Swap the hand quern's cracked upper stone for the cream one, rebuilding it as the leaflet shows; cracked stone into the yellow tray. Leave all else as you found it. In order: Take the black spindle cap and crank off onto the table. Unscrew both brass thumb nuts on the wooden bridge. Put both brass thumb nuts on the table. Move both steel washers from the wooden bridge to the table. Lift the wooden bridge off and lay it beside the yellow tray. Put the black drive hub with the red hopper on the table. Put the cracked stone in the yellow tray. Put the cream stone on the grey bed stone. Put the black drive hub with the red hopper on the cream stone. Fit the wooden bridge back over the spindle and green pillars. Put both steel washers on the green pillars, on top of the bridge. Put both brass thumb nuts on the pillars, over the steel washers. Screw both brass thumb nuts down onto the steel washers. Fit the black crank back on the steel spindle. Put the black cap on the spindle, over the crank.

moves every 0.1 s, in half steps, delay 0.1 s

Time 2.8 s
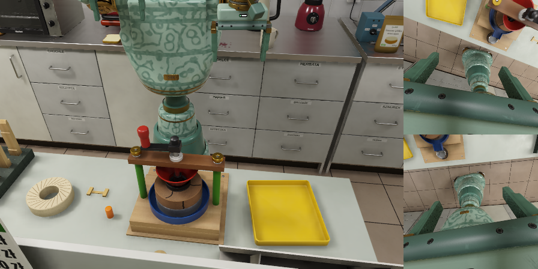C538 R446564464500600500400500498110e382524495 L524582436500600500400500499110e567537493

R500462500502500501500e504460506 L499462502e494462504
R500462500e505460504 L500462500e495462503
R500466500e501462503 L500466500e497464503
R500474500e499466502 L500474500e497468501
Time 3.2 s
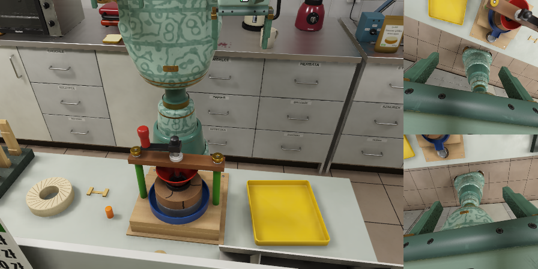C538 R447557464500600501400500498110e383518496 L524575436501600500400501499110e566531493

R500484500e499478502 L500484500e498480499
Re500490500 Le498490499
hold
hold
